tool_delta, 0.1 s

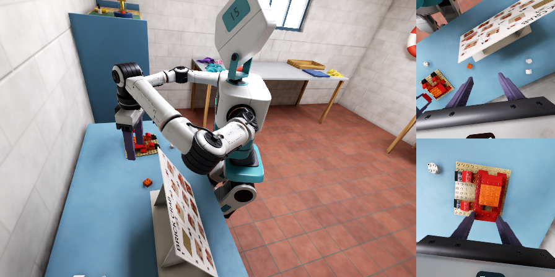R -355 683 989, 0 100 0, -92 0 -39, 62. L -197 458 541, 0 100 0, -4 0 -100, 74. Base. Camera 1533, 7 58 81, 99 -12 0

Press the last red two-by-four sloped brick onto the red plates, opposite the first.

R510504508499500500490 L501499500 B500500500
